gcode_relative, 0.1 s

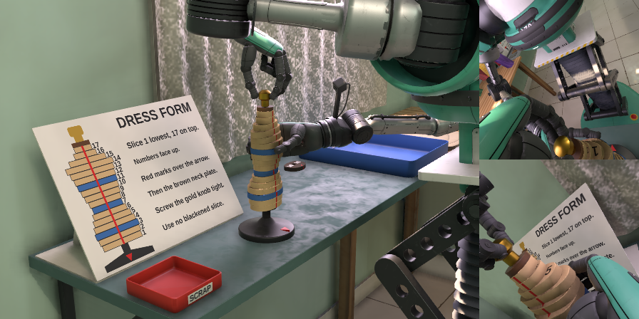R 404 103 189, -2 99 -17, 100 2 -1, 51, tips 15 12 124, 21 78 125, 4 79 125, -12 78 122, -27 78 110. L 408 96 300, 0 0 -100, 89 45 0, 23, tips 16 -27 124, 24 -64 125, 5 -65 126, -10 -43 56, -22 -42 51. Camera -295 1054 496, 60 -75 -27, -78 -62 -2

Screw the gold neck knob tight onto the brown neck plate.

T1 G91 G1 X0.0 Y0.1 Z0.0 A0.0 B0.0 C0.0 S36.4
T1 M100 (thumb) 1.8 0.7 1.0
T1 M100 (middle) 0.4 1.0 0.2
T2 G91 G1 X-0.4 Y0.3 Z0.2 A0.3 B0.2 C11.0 S28.2
T2 M100 (thumb) -0.1 2.4 0.0
T2 M100 (index) 0.0 -3.0 -0.1
T2 M100 (middle) 0.0 -2.7 0.0
